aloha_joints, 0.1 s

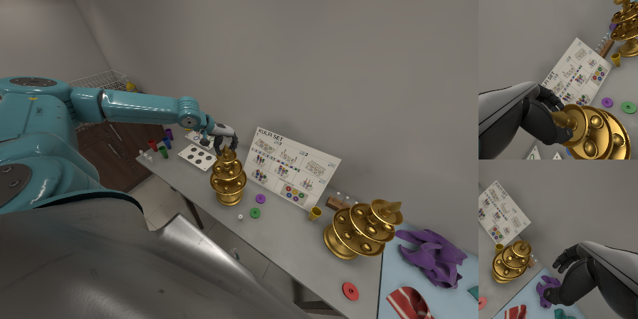R joints 44 77 -23 123 76 -80 28, 410 -346 492, 0 0 -100, 98 20 0, 42, tips 15 18 124, 24 75 125, 7 75 125. L joints 94 81 -111 117 64 -40 29, 423 350 334, 0 0 -100, -95 32 0, 39, tips 15 -20 124, 24 -74 125, 6 -74 125. Torso joints 538. Base. Head 35 47. Camera 82 46 775, 55 39 -74, 58 -82 0
[1.637, 1.410, -1.941, 2.039, 1.123, -0.691, 0.500, 0.41, 0.015, -0.020, 0.124, 0.024, -0.074, 0.125, 0.006, -0.074, 0.125, 0.766, 1.337, -0.403, 2.154, 1.319, -1.394, 0.485, 0.44, 0.015, 0.018, 0.124, 0.024, 0.075, 0.125, 0.007, 0.075, 0.125, 0.538, 0.000, 0.000, 0.000, 0.613, 0.829]

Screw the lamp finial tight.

[1.587, 1.368, -1.897, 2.134, 0.810, -0.918, 1.087, 0.41, 0.015, -0.020, 0.124, 0.024, -0.074, 0.125, 0.006, -0.074, 0.125, 0.767, 1.336, -0.403, 2.153, 1.319, -1.394, 0.484, 0.44, 0.015, 0.018, 0.124, 0.024, 0.076, 0.125, 0.007, 0.075, 0.125, 0.538, 0.000, 0.000, 0.000, 0.611, 0.829]
